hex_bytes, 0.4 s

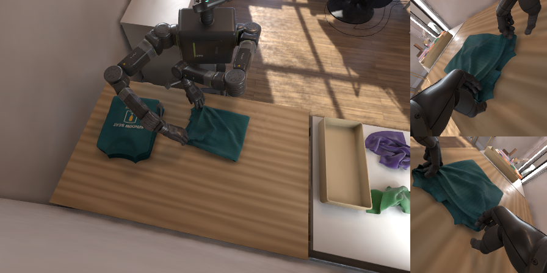R -149 1031 447, 0 100 0, 99 0 -12, 30, tips 15 24 124, 21 69 126, 4 69 125, -12 70 121, -27 72 109. L -76 1032 652, 1 100 0, -67 0 74, 30, tips 15 -24 124, 21 -69 126, 4 -69 125, -13 -70 122, -28 -72 109. Base. Camera 1070, -1 92 40, 100 1 0

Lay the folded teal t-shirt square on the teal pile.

7FF7F6711800800800AF680080080080080080080080080080080080080080080080B817708800800800AFF800800800800800800800800800800800800800800800800800800
